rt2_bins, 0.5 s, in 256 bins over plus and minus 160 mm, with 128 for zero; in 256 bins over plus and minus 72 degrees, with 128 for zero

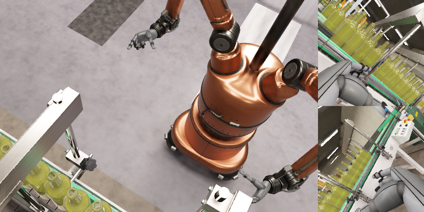R 284 -430 1068, 89 43 17, 46 -86 -21, 61, tips 13 -11 103, 13 89 104, 5 36 63, -9 34 57. L 569 148 1042, 23 -96 15, -97 -23 1, 81, tips 13 10 103, 18 -89 104, 3 -89 105, -11 -90 102. Camera 1018 -32 2102, -46 -17 -87, -51 85 10

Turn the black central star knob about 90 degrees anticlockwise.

0 156 133 129 106 138 143 64 128 128 128 128 128 128 128 128 128 128 128 128 128 128 128 128 128 128 0 128 128 128 128 128 128 128 128 128 128 128 128
